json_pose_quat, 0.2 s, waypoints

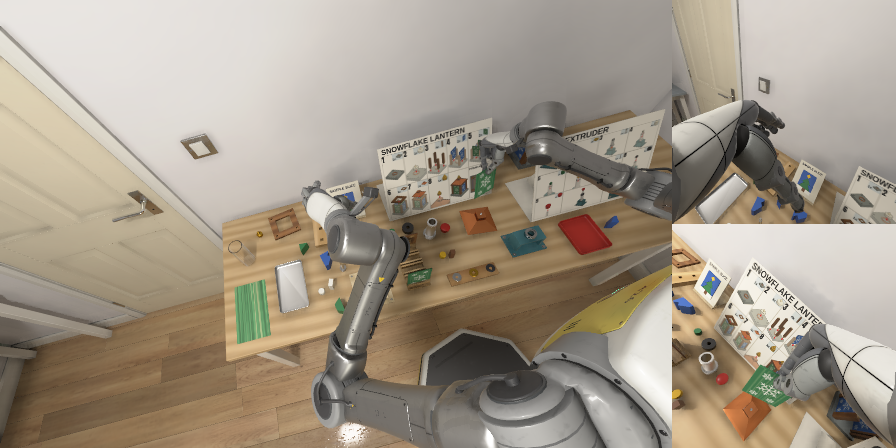R 556 -256 1059, -17 11 -98, 98 -2 -17, 0, tips 17 43 134, 18 55 135, 7 49 68, -11 47 60. L 607 224 1258, 45 -52 -72, -83 -55 -11, 104, tips 9 10 133, 25 -112 135, 7 -113 135, -11 -113 131. Base. Camera 193 363 1853, 50 -14 -86, -49 -86 -15
{"right": {"position": [0.556, -0.256, 1.059], "rotation": [0.099, -0.714, -0.692, 0.024], "gripper": 0.000, "thumb": [0.017, 0.043, 0.134], "index": [0.018, 0.055, 0.135], "middle": [0.007, 0.049, 0.068], "ring": [-0.011, 0.047, 0.060]}, "left": {"position": [0.607, 0.224, 1.258], "rotation": [0.127, 0.809, -0.455, 0.351], "gripper": 0.104, "thumb": [0.009, 0.010, 0.133], "index": [0.025, -0.112, 0.135], "middle": [0.007, -0.113, 0.135], "ring": [-0.011, -0.113, 0.131]}, "base": [0.000, 0.000, 0.000]}

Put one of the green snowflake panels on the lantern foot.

{"right": {"position": [0.573, -0.310, 1.067], "rotation": [0.088, -0.740, -0.666, 0.030], "thumb": [0.021, 0.072, 0.120], "index": [0.024, 0.026, 0.119], "middle": [0.007, 0.048, 0.068], "ring": [-0.011, 0.046, 0.060]}}
